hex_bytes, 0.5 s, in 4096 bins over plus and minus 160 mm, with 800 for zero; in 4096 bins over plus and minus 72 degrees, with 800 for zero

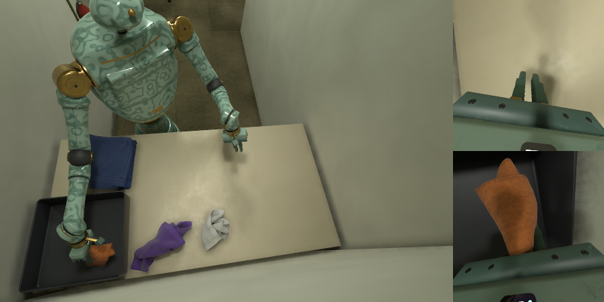R -472 1112 -12, 6 87 -50, 11 -50 -86, 14. L 161 1006 479, 32 90 -29, -93 35 6, 13. Base. Camera 1186, 9 90 42, 100 -10 0

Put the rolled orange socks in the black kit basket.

80B7F29A685A8007FDE9A800800800800800800E24800800800
